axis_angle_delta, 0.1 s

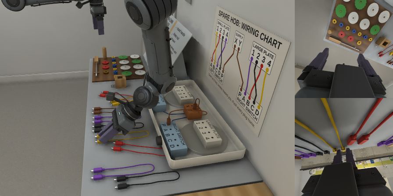R 58 -377 25, -71 14 -69, -20 -98 1, 17. L 214 239 215, 0 0 -100, 0 -100 0, 94. Base. Camera -61 -1012 589, 35 77 -54, 91 -40 1

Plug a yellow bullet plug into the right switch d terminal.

right position: -0.1 0.0 -0.4; rotation: 0.10 -0.99 0.08 0.1
left position: 0.0 0.0 0.0
base: 0.0 0.0 0.0
